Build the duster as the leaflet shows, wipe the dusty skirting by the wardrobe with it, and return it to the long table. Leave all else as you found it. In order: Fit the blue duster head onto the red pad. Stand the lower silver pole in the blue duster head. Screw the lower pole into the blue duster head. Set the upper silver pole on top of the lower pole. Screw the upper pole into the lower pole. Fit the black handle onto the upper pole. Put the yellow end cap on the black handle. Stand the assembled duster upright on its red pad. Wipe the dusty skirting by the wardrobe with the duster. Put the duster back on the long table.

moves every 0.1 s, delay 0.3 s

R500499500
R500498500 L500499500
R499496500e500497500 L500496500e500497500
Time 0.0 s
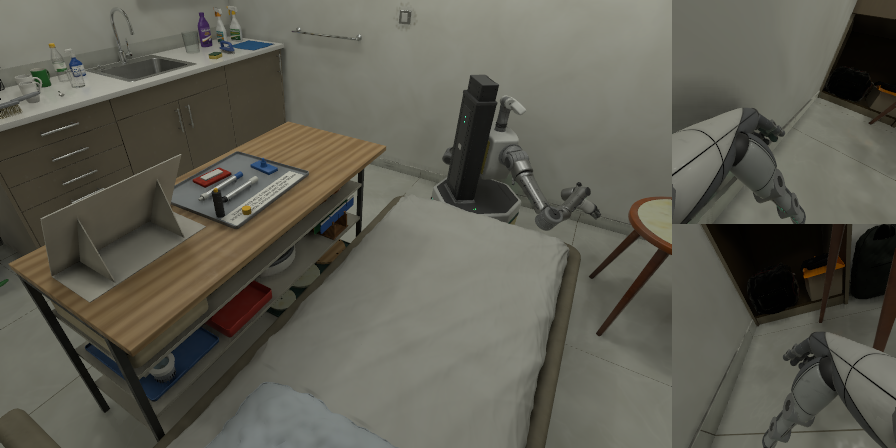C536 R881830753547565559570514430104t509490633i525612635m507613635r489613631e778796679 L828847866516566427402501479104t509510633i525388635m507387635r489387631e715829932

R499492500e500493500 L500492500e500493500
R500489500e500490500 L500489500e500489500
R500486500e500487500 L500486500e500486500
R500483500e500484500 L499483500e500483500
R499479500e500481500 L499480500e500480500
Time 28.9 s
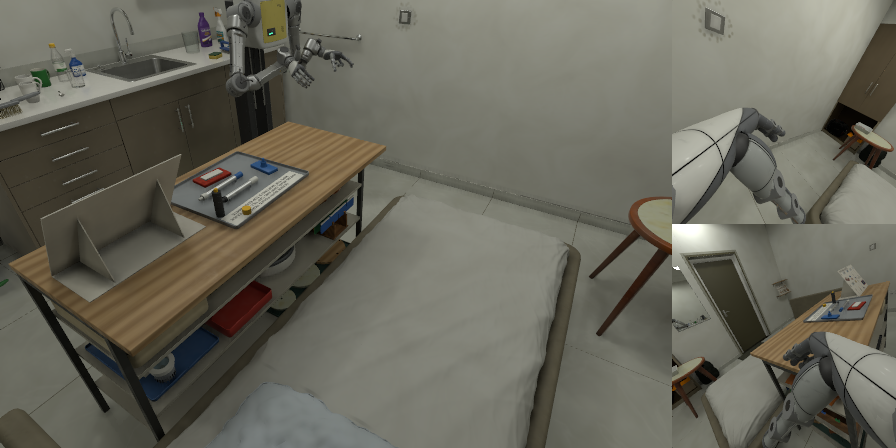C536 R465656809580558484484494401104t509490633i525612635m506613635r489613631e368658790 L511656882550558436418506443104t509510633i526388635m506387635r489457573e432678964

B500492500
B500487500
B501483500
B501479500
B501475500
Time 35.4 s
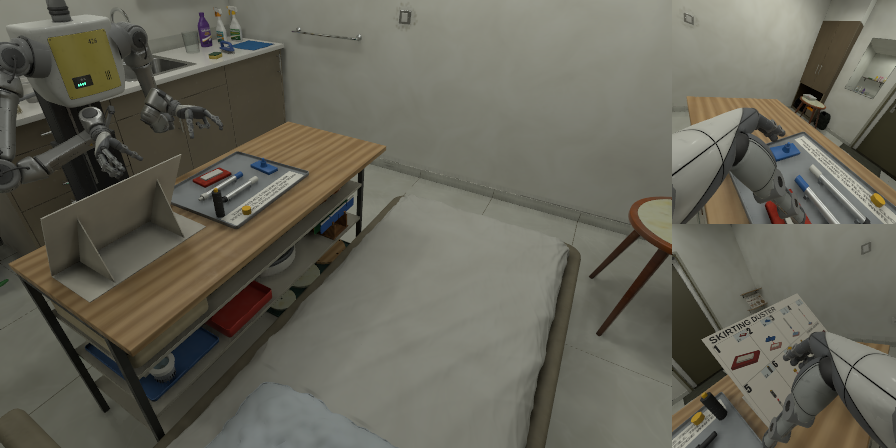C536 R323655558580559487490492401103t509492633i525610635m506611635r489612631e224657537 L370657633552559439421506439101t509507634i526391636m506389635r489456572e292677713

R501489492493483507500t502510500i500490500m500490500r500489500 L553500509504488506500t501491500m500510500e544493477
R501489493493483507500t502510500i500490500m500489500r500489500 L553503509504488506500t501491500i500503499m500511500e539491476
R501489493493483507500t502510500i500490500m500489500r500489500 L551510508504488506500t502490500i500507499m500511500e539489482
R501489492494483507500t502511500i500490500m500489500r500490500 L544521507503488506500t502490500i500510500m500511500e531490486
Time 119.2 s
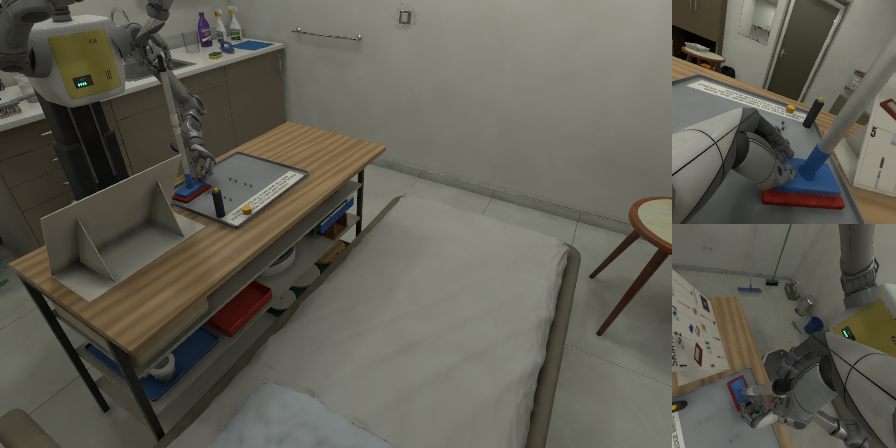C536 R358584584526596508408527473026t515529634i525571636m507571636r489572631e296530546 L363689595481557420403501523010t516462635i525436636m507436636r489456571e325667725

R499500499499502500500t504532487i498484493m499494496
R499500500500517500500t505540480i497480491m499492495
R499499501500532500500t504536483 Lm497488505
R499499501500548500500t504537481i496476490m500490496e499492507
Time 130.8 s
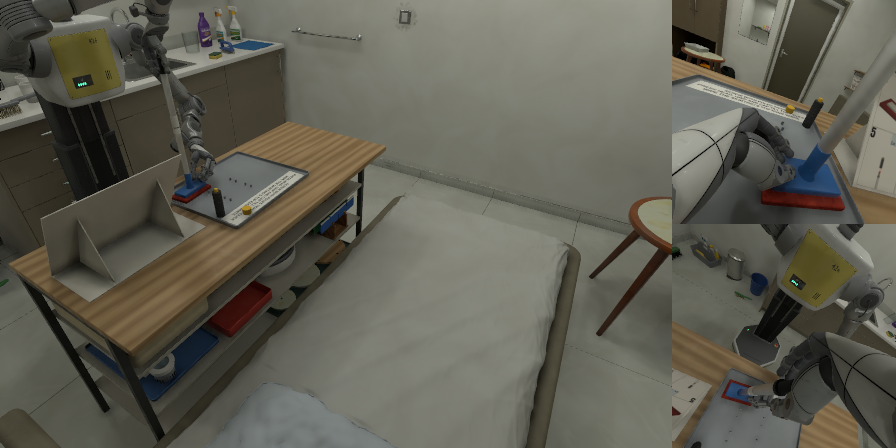C536 R358586584524596489414527543034t514525634i525576636m506576635r489576631e297538540 L363689594482557420403501523010t516462635i525436636m507436635r489456571e325666725

R499500497499451500500t501509501i500494500m500495500r500495500
R500501497499464500500t501504500i500495500m500495500r500495500
R500501498499481500500t501507497i499495498m500498499r500494500
R500500499499495500500t502524491i498486495m500495497r500495500
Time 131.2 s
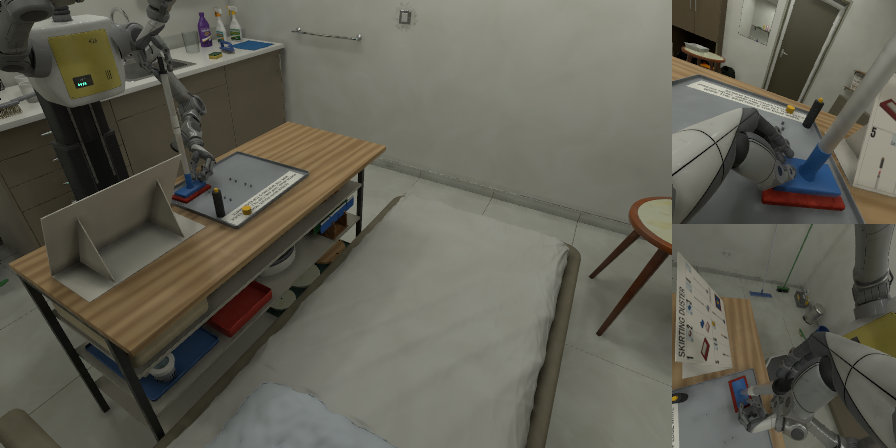C536 R358585584524596511411526463023t515531635i525570636m506571635r489572631e296531545 L363689595481556420403501523010t516462635i525436636m507436636r489456571e325666725

R499500501500511500500t504537483i497480492m500492496e500496504
R499499501500526500500t505539481i497477491m500490496
R498499501500542500500t505540479i497475489m500489495e500492507
R499499501500554500500t504539480
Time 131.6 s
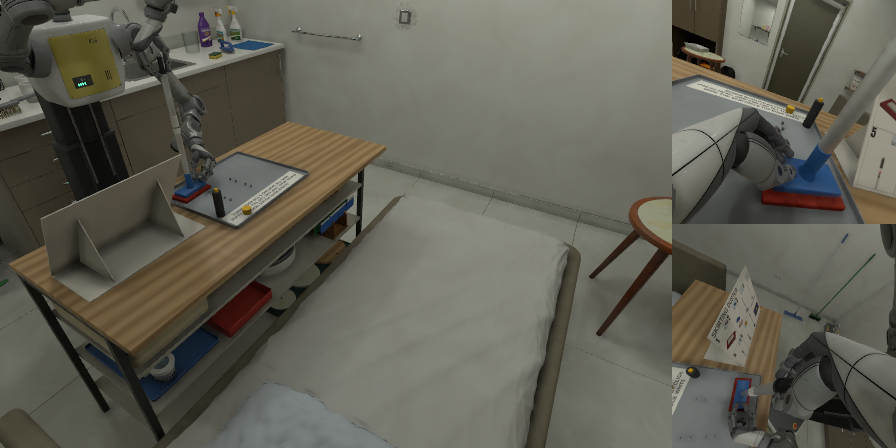C536 R358586583521597515421526444017t516535634i525568635m506567634r489565631e296531545 L363689594481557420403501523010t516462635i525436636m507436635r489456571e325666725

R499499501500560500500t504536482i498476490m500489496e495491501
R499499502501561499500t504538481i498474489m500488495
R500499502501561499500t504540479i498473488
R500499501501561500500t504541478e485492490 Lm497492504
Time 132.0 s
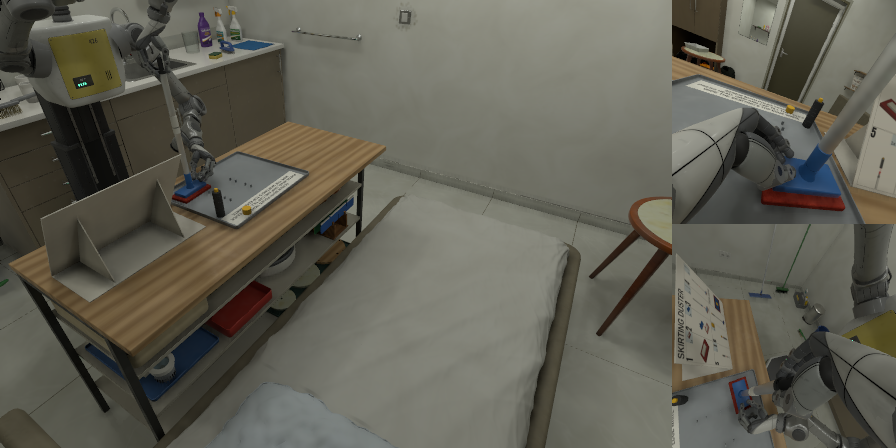C536 R358586584526597499403526502016t516536633i523569635m506568634r489564631e295528547 L363689594481557420403501523010t516462635i525436636m507436635r489456571e325666725

R501499501501561500500t504541478
R501499501501561499500t504541478
R502499501500561499500t504541478i499472488
R502499500500561499500t504541478 Lm498492504
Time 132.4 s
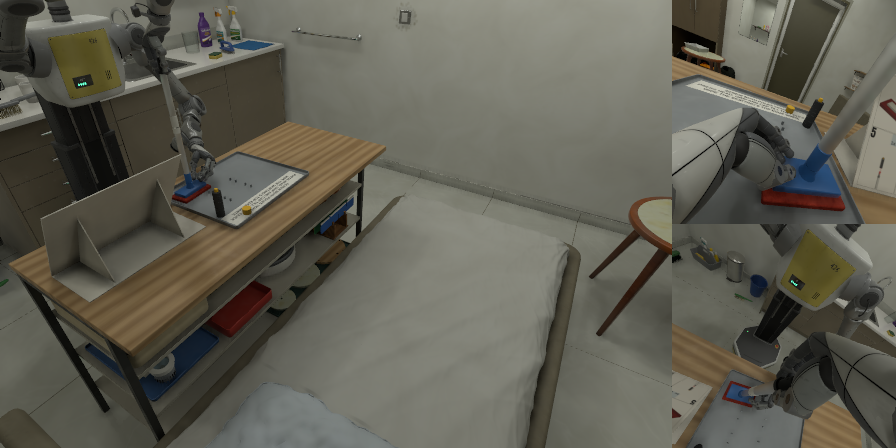C536 R358586584515597479441526576016t516536633i523569635m506568634r489564631e289524543 L363689594481557420403501523010t516462635i525436636m507436635r489456571e325666725

R502499500501561499500t504541478e473472503
R502499500501561499500t504541478i503471487
R502499500500561499500t503541478e476457529 Lm498492504
R502499499500561499500t503541478e480453546
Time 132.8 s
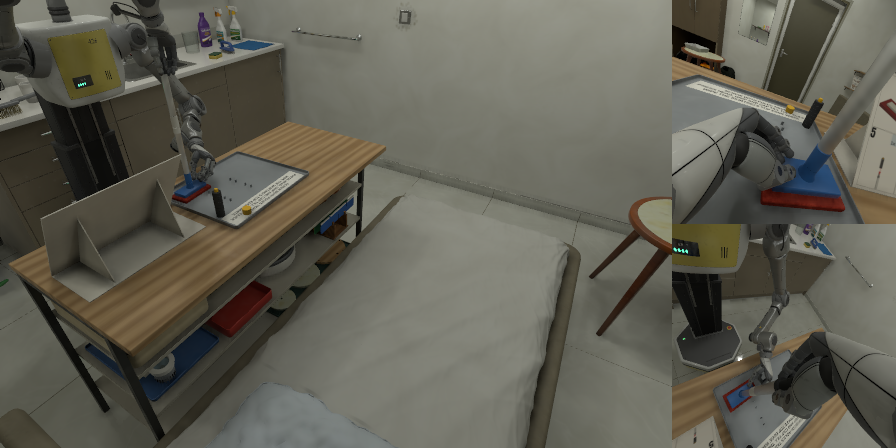C536 R359586584494596474522527594016t516536633i519569635m505567634r489564631e279515541 L363689594481557420403501523010t516462635i525436636m506436635r489456571e325666725

R502499498500561499500t503541478e484459550
R501499497500561500500t502541478e490471543
R500499497499561500500t502541478i502471487e495482532 Lm499492504
R500499497499561500500t502541478e500491520
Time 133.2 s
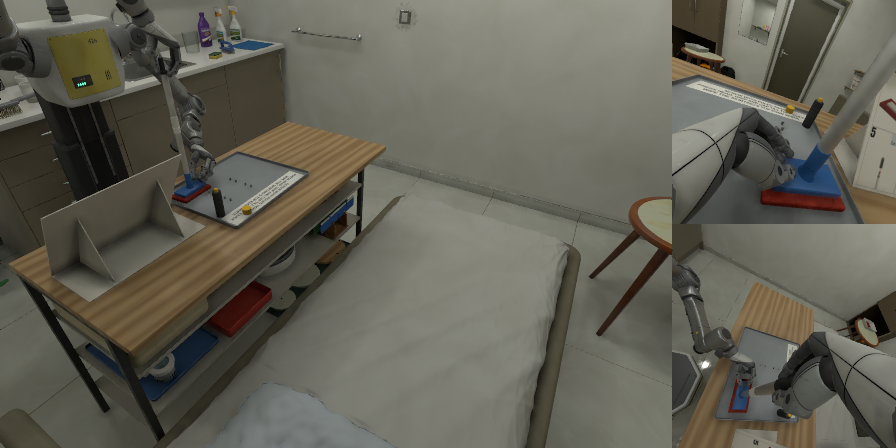C536 R359586584476597489587526543016t516536633i519569635m505568634r489564631e271498557 L363689594481557420403501523010t516462635i525436636m506436635r489456571e325666725

R499499497499561500500t501540479i500472488e506497514
R499499497499561500500t501539479i494475489m499488495e511499517
R499499498499561500500t501539479i495473488e515501521
R498499499499560500500t501539479i499471487m500490495e518504518 Lm498493505
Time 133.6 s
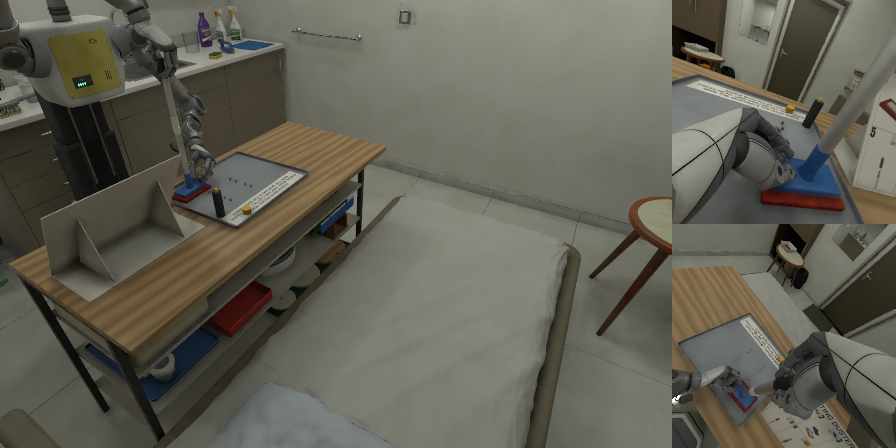C536 R358586583476596511588526460014t516537633i529568635m507567634r489564631e270493567 L363689594481557420403501523010t516462635i525436636m507436635r489456571e325666725

R498499499500550500500t501539480i495472488m500492497
R498499498500536500500t500530486i498478492m501494498
R498499497500520501500t499511496i503490497m500498499
R499500498t500500499i502500500m500501500
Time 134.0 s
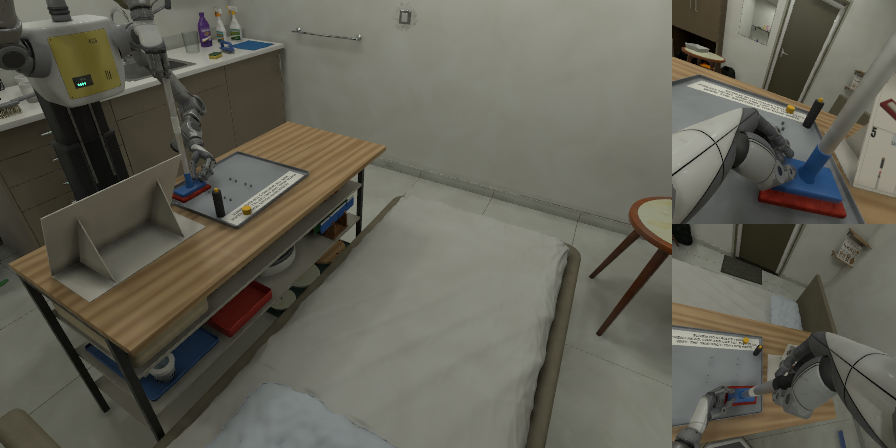C536 R358586584493597525527526407014t516537633i521570635m505565633r489564631e276494574 L363689595482557420403501523011t516462635i525436636m507435635r489456571e325666725

R500500498500502501500t500499500i501501500r500501500
Rm500502501r500502500
Rt500501500i501501500m500502501r500502500 Lm498495504
Rt500500499i500503500m500504500r500504500 Lm498495503
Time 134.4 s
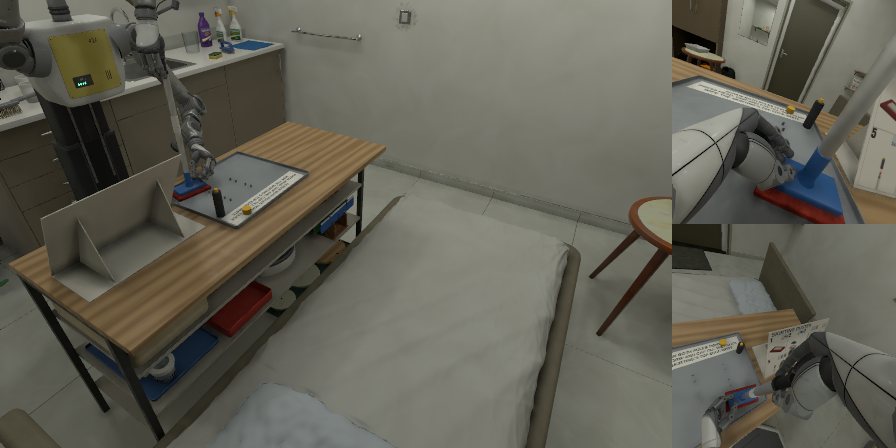C536 R358586584500597526504526404017t516535633i525571636m505565633r489564631e278494577 L363689595482557420403502523011t516462635i525436636m507435636r489456571e325666725

Rt499494500i500506500m500508501r500508500
Rt499492500m500508501r500509500
Rt499494500i499502500m501505501 Lm498496503
Rm501502501r500503500
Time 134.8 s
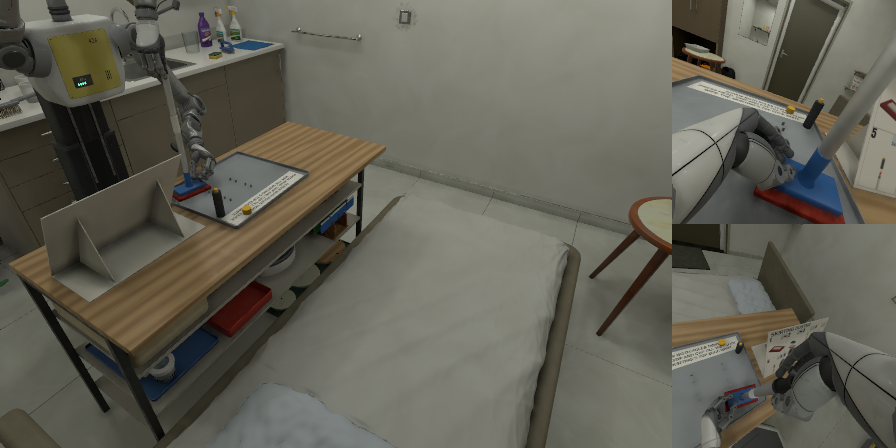C536 R358586584499597526504526403026t515529633i526574636m505570634r489570631e278494577 L363689595482557420403502523011t516462635i525436636m507435636r489456571e325666725

hold
Rt500500501i500499500m500501500
Rt500501501
Rt500502501
Rt500503500 L498510500
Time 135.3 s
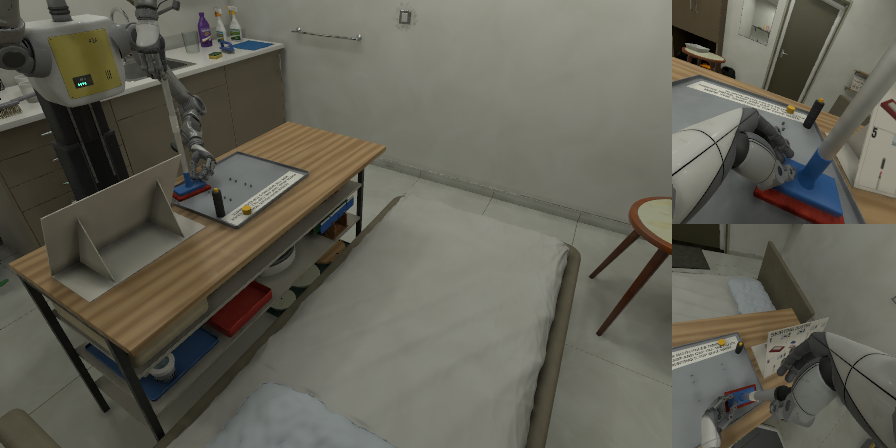C536 R359586584499597526504526403036t514523635i525576636m506576635r489576631e278494577 L363689595482557420403501523010t516462635i525436636m507436635r489456571e325666725

R498497500 L498506500
R496493501 L500500501t500501500i500499500m497495503
R495483502t500502499e495500490 L508489502t499505500i500496500m497491503
R495473501e492500485 L518478501t499508500i500492500m498487502
R494467497500497500500 L528471493500501500500t498510500i500490500m500488499
R492467491500494500500t500499500 L536473486501501500500t498511500i500489500m502493498
